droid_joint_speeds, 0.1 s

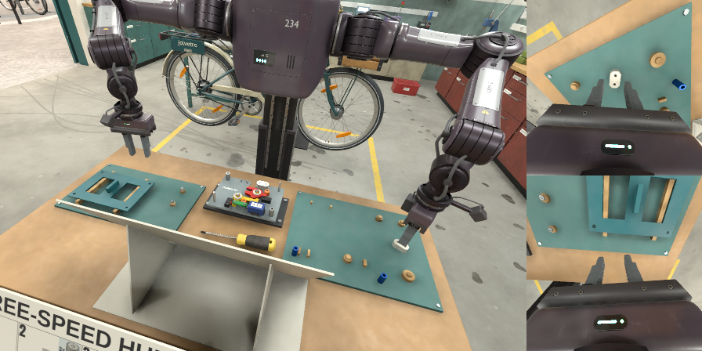R joints 111 82 -126 122 -76 -5 -61, 352 -353 95, 0 0 -100, 17 -99 0, 36. L joints 103 80 -125 101 -67 -2 -9, 393 443 48, 0 0 -100, 88 -47 0, 36. Torso joints 806. Base. Camera 908 144 548, -78 -15 -61, -25 97 8

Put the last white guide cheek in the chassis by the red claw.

[0.00, 0.00, 0.00, 0.00, 0.00, 0.00, 0.00, 0.67, -0.08, -0.05, -0.02, -0.02, 0.10, -0.01, 0.02, 0.67, -0.001, 0.000, 0.000, 0.00]
